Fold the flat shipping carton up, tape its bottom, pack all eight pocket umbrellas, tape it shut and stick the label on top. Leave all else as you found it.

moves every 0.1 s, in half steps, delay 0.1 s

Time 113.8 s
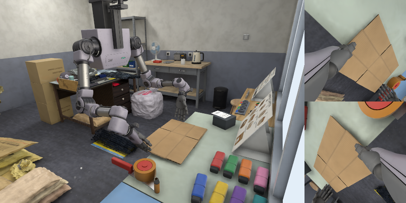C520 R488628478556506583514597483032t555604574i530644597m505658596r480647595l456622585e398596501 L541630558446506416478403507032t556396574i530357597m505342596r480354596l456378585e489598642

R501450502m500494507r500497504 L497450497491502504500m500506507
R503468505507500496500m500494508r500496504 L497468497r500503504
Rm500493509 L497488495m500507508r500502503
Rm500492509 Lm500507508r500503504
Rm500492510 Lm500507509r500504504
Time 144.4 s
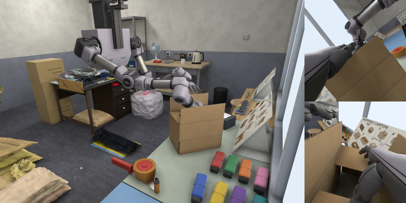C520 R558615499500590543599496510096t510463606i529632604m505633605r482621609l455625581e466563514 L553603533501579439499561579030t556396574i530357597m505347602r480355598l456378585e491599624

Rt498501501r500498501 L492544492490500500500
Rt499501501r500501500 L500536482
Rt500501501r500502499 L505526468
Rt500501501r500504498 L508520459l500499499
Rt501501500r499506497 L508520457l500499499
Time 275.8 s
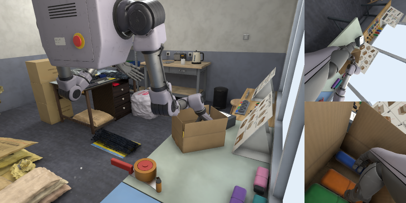C520 R571642501479598502595520524057t515510624i524582626m505583625r486583622l464584610e509571431 L475544538583473452457413474029t555396574i530357597m505347602r480353595l456378585e386570488

Ri500500499m500499500
Ri500499500
Rm500498500
R502500500501500496500t500496500i500504501m500503500r500504500l499504500
R508504502502500492500t500493500i501507500m500507500r499508500
R509508504504500493500t500490500i501510500m500510500r499510500l499506499
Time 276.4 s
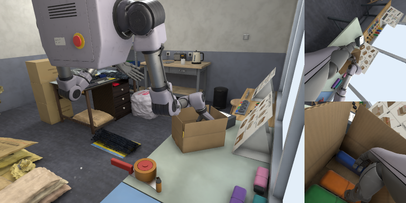C520 R572641501479598502595520524059t515510624i524584626m505584626r486584622l464585610e510571431 L475544538583474452457413474029t555396574i530357597m505347602r480353595l456378585e386570488

R511508505504500493500t500490500i501510500m500510500r499510500l498508497
R511508505502500490500
R512510503502500490500t500496500m500505500
R510512502502500490500m500505500
R510514502502500490500m500507500
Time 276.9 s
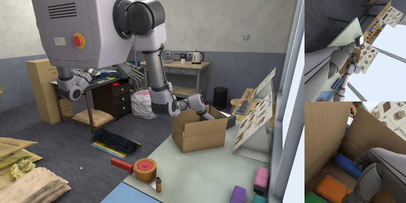C520 R575642502487599504596511524083t515497624i525597626m505593625r485597622l462593608e510571431 L475544538583474452457413474029t555396574i530357597m505347602r480353595l456378585e386570488

R508520502501500494500
R504530501500500498500m500506501
R498536500500500502500m500507501
R491540496m500508501
R477540493m500510502
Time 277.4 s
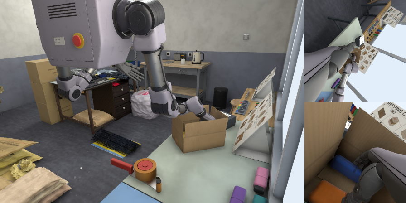C520 R578644503497600506597501524083t515497625i525597626m505593624r485597622l462594607e509570432 L474544538583474452457413474029t555396574i530357597m505347602r480353595l456378585e386570487

R466538488m500510502
R460526486
R456508486497498520500i500495501m500497503
R462484487497498520500i499493501m500494503r500496501
R478454491496498518500i500496500m500492503r500498500
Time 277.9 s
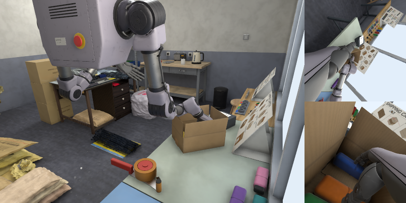C520 R573644502497600506597501524091t515497625i525599625m505607624r485598621l462594607e505572429 L475544538583473452457413474029t555396574i530357597m505347602r480353595l456378585e386570488

R488422497497500514500i500500499m500492501r500499500
R492402500i500502500m500495499r500501500
R490394498r500501500
R491394496
R492396498
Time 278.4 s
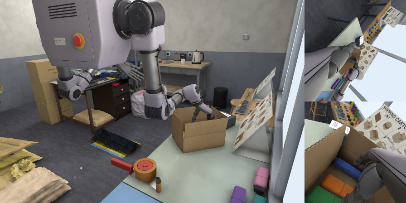C520 R569624501489599505597509524085t515497625i525597626m505597626r485597622l462594607e502573426 L475544538583474452457413474029t555396574i530357597m505347602r480353595l456378585e386570488

R492394500
R494418482502504499500
R501464451509514496500
R505500419514524495500
R505512399517532496500
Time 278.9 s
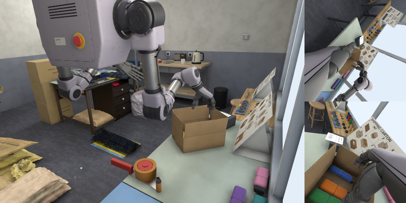C520 R568602496491599508598507520085t515497625i525597626m505597625r485597622l462594607e501574423 L475544538583474452457413474029t555396574i530357597m505347602r480353595l456378585e386570488

R504514396519536496500
R502514396521540497500
R499518399519540498500
R499522401516538500500
R499526399514538501500
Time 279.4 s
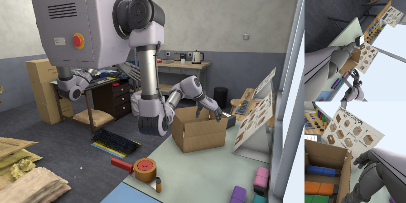C520 R569606470500596527599503488085t515497625i525597626m505597625r485597622l462594607e498573393 L475544538583474452457413474029t555396574i530357597m505347602r480353595l456378585e386570488

R498530395512538503500
R497536392506536501500
R498538388502534500500
R498540387498530501500
R497542380492528500500
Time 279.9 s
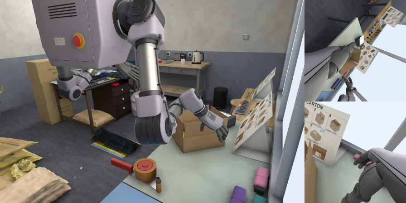C520 R568614442510594534590507456085t515497625i525597626m505597625r485597622l462594607e499563366 L475544538583474452457413474029t555396574i530357597m505347602r480353595l456378585e386570488

R497540382486522499500
R496536384482514500500
R498532385477508501500
R499530381473504502500
R499524391471500501500
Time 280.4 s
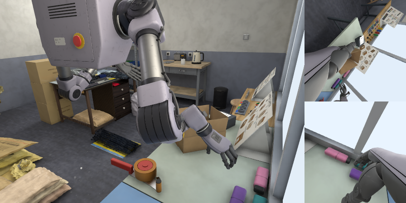C520 R567624413514597522581501441085t515497625i525597626m505597625r485597622l462594607e503549348 L475544538583474452457413474029t555396574i530357597m505347602r480353595l456378585e386570488

R498518403471496501500
R498512432479496503500
R499504469491498502500
hold
hold
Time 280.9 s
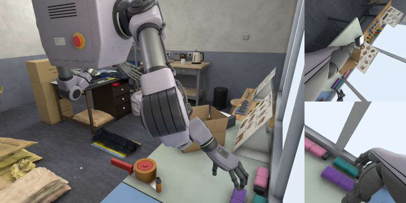C520 R567629388512599500582490443085t515497625i525597626m505597625r485597622l462594607e506540341 L475544538583474452457413474029t555396574i530357597m505347602r480353595l456378585e386570488

hold
hold
R507516497t500501500m500499500r500498500l500498501
R514532495t500505500i500496500m500495500r500495500l501495502
R516540493t500508500i499493500m500492500r501492500
R516540493t500510500i499490500m500490500r500495500l501496501
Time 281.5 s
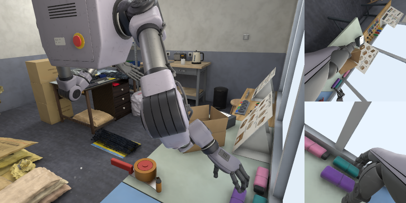C520 R568632387513599500582490443082t515498625i525596626m505595625r485595622l463592608e506542343 L475544538583474452457413474029t555396574i530357597m505347602r480353595l456378585e386570488

R516538492t500504500i500497500m500495500r500495500l501496501
R516536492t500504500i500497500m500496500r500496500
R516538492t500501500i500501500m500499500
R516538493t500505500i500498500m500499500r500498500
R514538495t500501500i500499500
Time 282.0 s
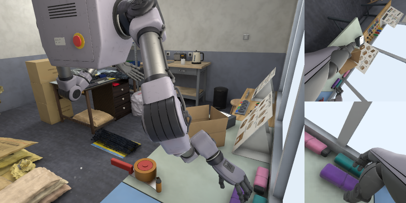C520 R573642385513599500582490443065t515507625i524588626m505586625r486587622l464586610e506548348 L475544538583474452457413474029t555396574i530357597m505347602r480353595l456378585e386570488

R509538496i500501500m500499500
R504540499t500505500i500498500m500498500
R500536500t500499500i500500499m500499500
R498522500t500499500i500501500
Ri500499500m500501500
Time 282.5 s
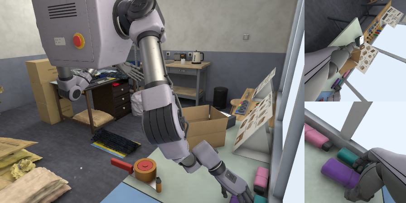C520 R575653384513599500582490443059t515511625i524586626m505585626r486586622l464586610e505554355 L475544538583474452457413474029t555396574i530357597m505347602r480353595l456378585e386570488

hold
hold
Rt500503500m500496500r500496500l500498500
Rt500506500i500496500m500493500r501493500l501495500
R502500499t500509500i499493500m500490500r501490500l502492500
Rt500511500i499490500m500502500r501489500l502491499
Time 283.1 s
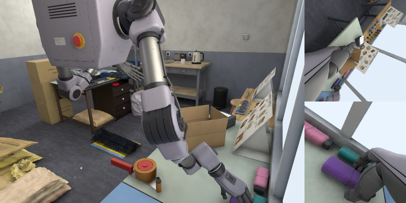C520 R575654384513599500582490443058t515511625i524585626m505583626r486583622l464583610e505555355 L475544538583473452457413474029t555396574i530357597m505347602r480353595l456378585e386570488

Rt500510500i499489500r501490500l502491499
Rt500499500i500499500m500498500r500499500l501496500
Rt500504499i500500499m500493499r500499499
R498502501t501510498i500498499m500492499r500498499
Rt501513498i500495499m500495499r500498500
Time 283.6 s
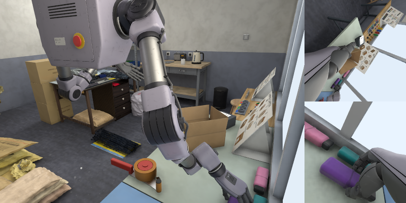C520 R575654384513599500582490443047t515516625i523578626m505578626r487576622l466573610e505555355 L475544538583473452457413474029t555396574i530357597m505347602r480353595l456378585e386570488

Rr500498500
Rt500512498i499493499m500494499l500498500
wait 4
R500502500
R500492500
R500474500
R500452500
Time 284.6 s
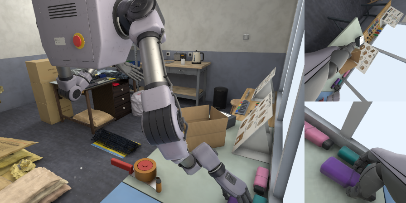C520 R575653384512599500582490443044t515518624i523577625m505576625r487576622l467572610e505555355 L475544538583474452457413474029t555396574i530357597m505347602r480353595l456378585e386570488

R502434500
R502434519
R502448554502502500500
R500454588506504501500
R499448611508502502500
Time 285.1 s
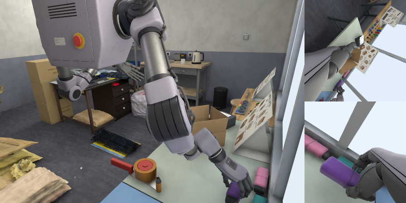C520 R575639389513599501581490443044t515518624i523577625m505576625r487576622l467572610e508548348 L475544538583473452457413474029t555396574i530357597m505347602r480353595l456378585e386570488

R499436619508498500500
R497430618506494499500
R495426616504492501500
R496424612502490500500
R496420612502486500500
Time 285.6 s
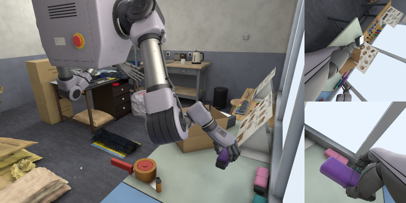C520 R574624416512599506582494444044t515518624i523577625m505576625r487576622l467572610e507559361 L475544538583473452457413474029t555396574i530357597m505347602r480353595l456378585e386570488

R494420614500484502500
R493424616497480503500
R491434615497476505500
R487448614495472511500
R484460613494468517500
